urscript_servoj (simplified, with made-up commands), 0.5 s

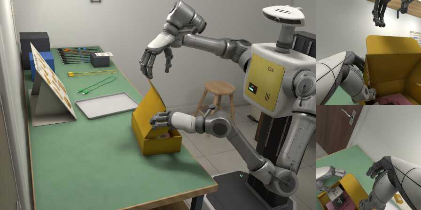R joints 95 34 -52 95 71 -98 62, 667 24 1119, -6 -2 -100, 97 25 -7, 70, tips 12 8 134, 24 94 135, 7 94 135, -12 94 131. L joints 26 24 -17 122 31 -55 46, 667 92 927, 34 -70 -63, -86 4 -51, 51, tips 14 -22 133, 26 -88 135, 7 -90 135, -11 -80 131. Torso joints 588. Base. Camera 1099 1001 1510, -37 -82 -44, -92 38 7
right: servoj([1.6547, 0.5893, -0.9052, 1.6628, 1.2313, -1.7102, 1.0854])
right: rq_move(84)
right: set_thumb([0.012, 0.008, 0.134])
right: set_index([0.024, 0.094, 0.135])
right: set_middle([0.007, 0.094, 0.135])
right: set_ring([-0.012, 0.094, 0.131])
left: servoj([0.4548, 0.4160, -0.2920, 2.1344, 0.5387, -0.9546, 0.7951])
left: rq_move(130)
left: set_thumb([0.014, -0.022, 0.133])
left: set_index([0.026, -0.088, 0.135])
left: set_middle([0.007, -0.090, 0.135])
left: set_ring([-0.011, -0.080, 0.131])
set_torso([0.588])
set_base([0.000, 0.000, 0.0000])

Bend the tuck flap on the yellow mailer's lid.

right: servoj([1.6560, 0.5887, -0.9049, 1.6624, 1.2335, -1.7125, 1.0856])
right: set_thumb([0.011, 0.008, 0.134])
right: set_ring([-0.011, 0.094, 0.131])
left: servoj([0.4705, 0.4132, -0.3095, 2.1317, 0.5181, -0.9806, 0.7966])
left: rq_move(160)
left: set_thumb([0.013, -0.020, 0.133])
left: set_index([0.024, -0.084, 0.135])
left: set_middle([0.006, -0.085, 0.135])
left: set_ring([-0.011, -0.081, 0.131])
